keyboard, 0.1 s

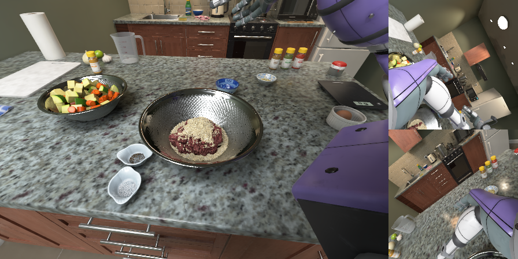R 81 50 502, -76 47 45, 60 23 77, 96, tips 15 -12 123, 21 106 124, 4 106 125, -13 107 122. L -237 -57 145, 84 -9 53, 52 -9 -85, 96, tips 15 12 123, 21 -106 124, 4 -106 125, -13 -107 122. Camera 361, 0 67 74, 100 0 0

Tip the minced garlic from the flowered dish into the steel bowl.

R> d16 f14 w16 e4 l2
